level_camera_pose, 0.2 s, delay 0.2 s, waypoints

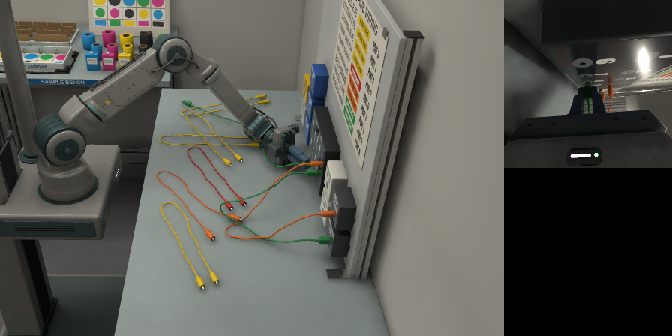R 190 902 1272, 60 0 -80, 0 -100 0, 13. Base. Camera 968, 3 59 81, 100 -4 0
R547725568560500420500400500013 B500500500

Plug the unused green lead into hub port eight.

R550725568560500420500400500000
